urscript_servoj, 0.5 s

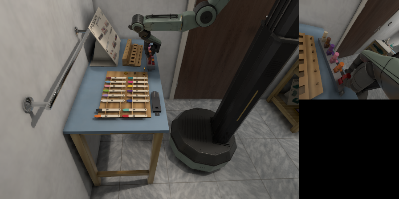R joints -6 22 61 -26 -110 135, 538 -53 861, 2 -1 -100, -68 -74 -1, 6, tips 20 38 148, 22 71 150, 8 54 76, -13 52 67. Torso joints 811. Base. Camera 396 947 1415, 9 -71 -69, -98 -18 6
servoj([-0.0988, 0.3926, 1.0715, -0.4479, -1.9244, 2.3620])
rq_move(242)
set_thumb([0.020, 0.038, 0.148])
set_index([0.022, 0.071, 0.150])
set_middle([0.008, 0.054, 0.076])
set_ring([-0.013, 0.052, 0.067])
set_torso([0.811])
set_base([0.000, 0.000, 0.0000])

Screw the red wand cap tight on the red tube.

servoj([-0.0763, 0.4426, 0.9848, -0.3874, -1.9452, 2.4662])
rq_move(255)
set_thumb([0.023, 0.050, 0.145])
set_index([0.023, 0.060, 0.146])
set_base([0.000, 0.000, 0.0005])
